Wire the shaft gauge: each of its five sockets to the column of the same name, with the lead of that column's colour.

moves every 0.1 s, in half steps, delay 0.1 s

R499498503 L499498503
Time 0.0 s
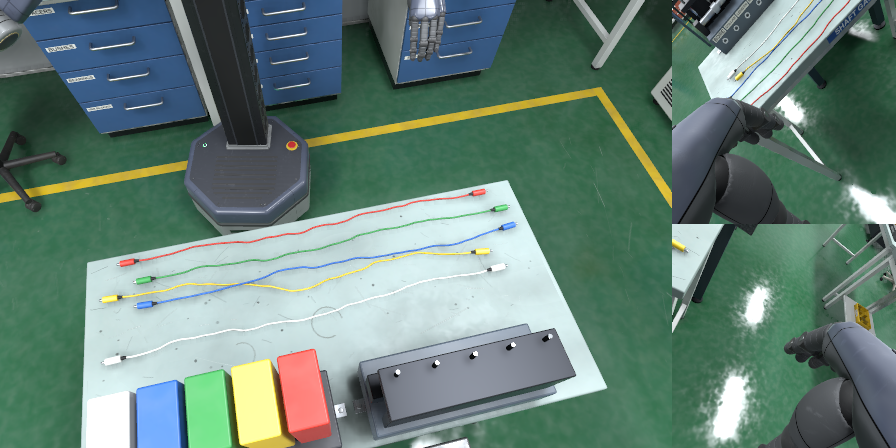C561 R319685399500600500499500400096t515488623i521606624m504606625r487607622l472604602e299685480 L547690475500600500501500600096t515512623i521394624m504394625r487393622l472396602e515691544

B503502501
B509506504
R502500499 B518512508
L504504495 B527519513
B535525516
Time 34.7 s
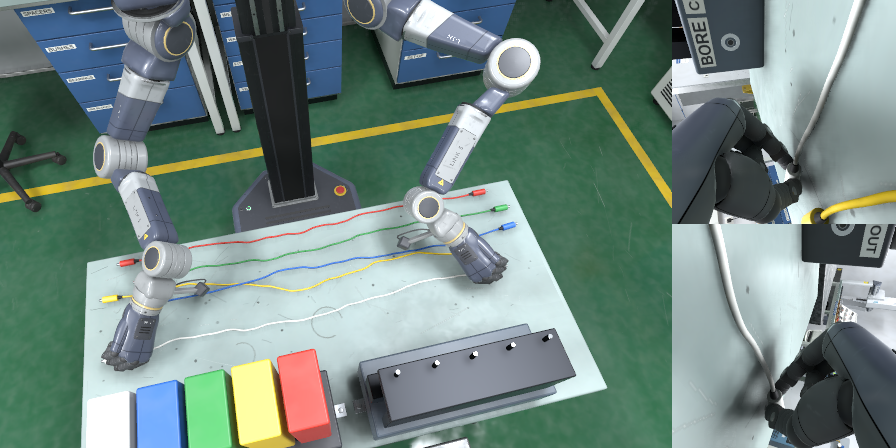C561 R393734300425564482523500403002t515534624i516558625m506544568r491540560l479540555e385707402 L587734348574564519476500597001t514465624i516441625m507456568r490460559l479460554e583659418

Re543526514
Rm500500497l500501498e542524512 Lm500500497r500499499l500499498
Rm500500497r499501499l500501498e541520510
Re540518508 Lm500499498r500499499l500499499
Re540514508
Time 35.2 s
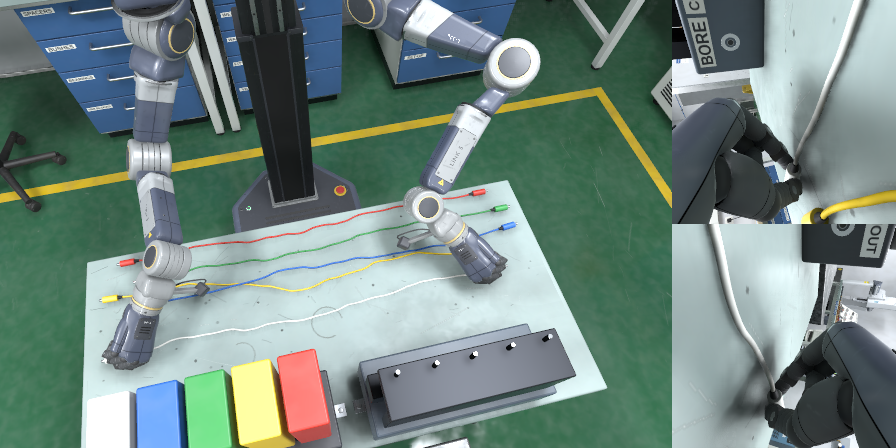C561 R393734300425564482523500403002t515534624i516558625m506544564r490541557l478541552e396714406 L587734348574564519476500597001t515465624i516441625m507456564r490459557l478459551e583659418

Rm500501499r500501499e538512507
R501490502e526508502 L498490501t503488496r500498499
R501476502500498500500e512502496 L496474500500502500500e502480499
R506458499500490500500e497496495 L488458495500512500500e506466503
R514446497500478500500 L476446488500524500500e509458509
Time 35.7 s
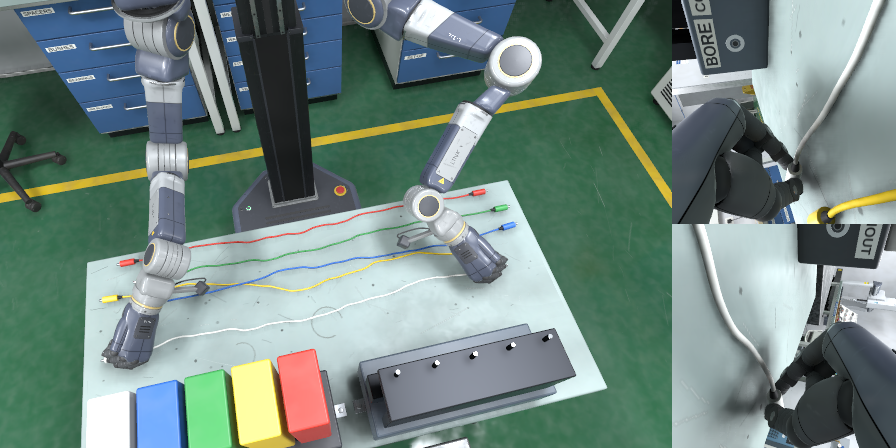C561 R393732300425564482524500403002t515534624i516558625m506545563r490542556l478541551e405717407 L586732347574564518476500597002t516464624i516441625m507455563r490457556l478458551e583657418

R521448498500468500500 L461446482500534500500t501490497i501511497e511458512
R528458497499458498500e491500500 L446458479500544500500t501494498i501507498e508464511
R529472499499452498500e485500515 L438474476500548500500t501496499i501506498m500500501r499501501l501500501e506472511
R528486501500452500500e481500519 L435488475500550500500t501495499m500500502r500501502l501501501e504482507
R527496504500452500500e480500517 L435498475498550501500t501493498i501507498e503488505
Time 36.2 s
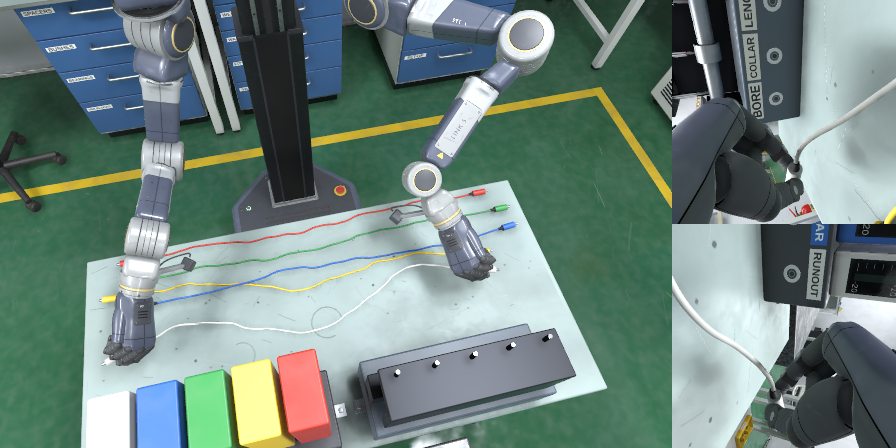C561 R400721298436565459554500416002t515534624i516558625m506545563r490542556l478541551e401717409 L575720341576564492510500599002t516465624i516441626m507455563r490457556l478458551e586646421

R527498504500452500500 L435500475498550501500t501491497
R524498503500452500500 L437498474500550500500t501490497i501509497m500500499r500499499
R526498502500450500500 L437498474500550500500t501490497i501511496l500499499
R525498500500450500500 L437496474500550500500t501489496i502512495
R525498500500450500500 L437496474500552500500t501488496m500500499e499488498
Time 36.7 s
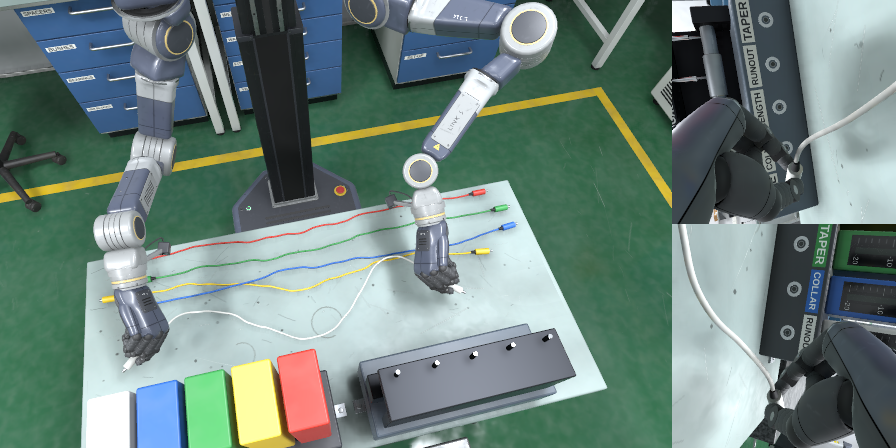C561 R408720298460564435585500448002t515534624i516558625m506545563r490542556l478541551e395716412 L557720332564564458555500583002t516465624i516441625m507455564r490457557l479459552e586644422

R525498500499452498500t503512496r500501499 L439498473499552503500e497492495
R525498500501452497500 L440500472499550503500i501511496r499500499
R525500492502452499500 L449502468500546500500
R528504476500454500500 L464506460500540500500
R526508464500460500500 L477508456499536503500
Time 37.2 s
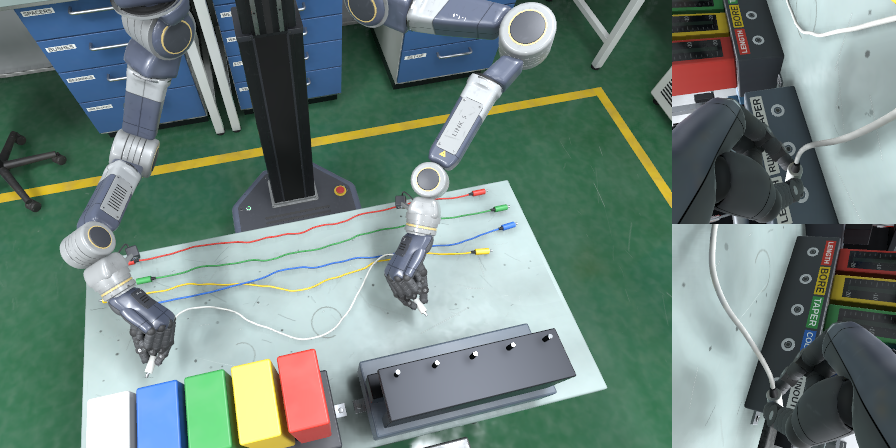C561 R417720296493565424600500491002t517534624i516558625m506545563r490543556l478541551e387710406 L540720323538564433587499549002t516465624i516442625m507455563r490457556l478458551e585643419

R524510463500466500500t500511497 L482510453499534503500
R518506470499472498500 L488508464500528500500
R512502480499482498500 L491504478500520500500
R507500492500492500500 L494500489t501489497i501509497
R503500501498496501500 L497498499498504501500t501493498i501505499
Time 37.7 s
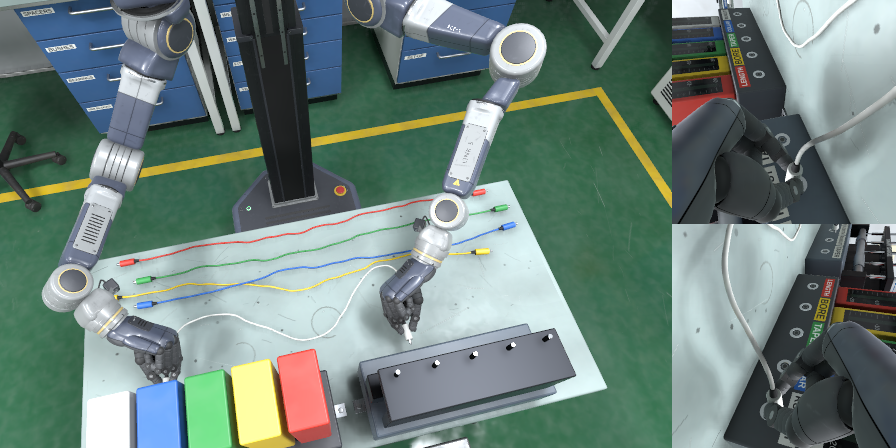C561 R423723287516565425598500520002t516534624i516558625m506545563r490543556l478541551e386700392 L534723312518564426597500523002t516465624i516442625m507455563r490457556l478458551e581649414

Lt501495499i501504499m500500501r500500501l500501501
Li501505499m500500502r500501502
Ll501501502
R502502499t501515494i502485494 L501504497t501493498i501508498l501500501
R504510495t501516494i502484493 L501512493t500492497r500499500l501500500
